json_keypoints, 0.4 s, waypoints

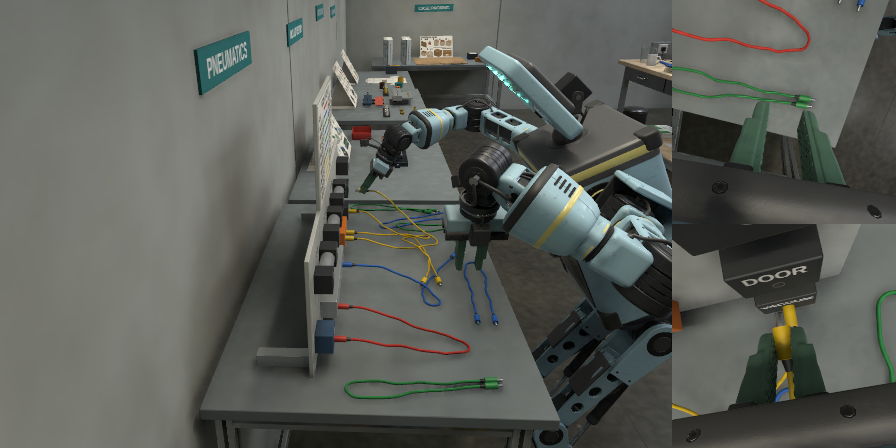R 617 -392 130, 53 0 -85, 0 -100 0, 13. L 408 416 278, 1 -25 -97, -100 -5 0, 26. Base. Camera 595 1331 761, 6 -91 -40, -100 -6 -2
{"right": {"points": [552.6, -391.7, 231.8, 616.6, -374.9, 130.3, 616.5, -408.3, 130.2]}, "left": {"points": [406.4, 445.7, 394.3, 385.5, 414.9, 278.0, 431.0, 417.0, 278.2]}, "base": [0.0, 0.0, 0.000]}

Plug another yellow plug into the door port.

{"right": {"points": [565.9, -396.7, 233.8, 629.8, -386.6, 132.2, 629.8, -406.6, 132.2]}, "left": {"points": [406.6, 445.4, 394.2, 385.6, 414.6, 277.9, 431.1, 416.7, 278.0]}, "base": [-0.4, 0.0, 0.000]}
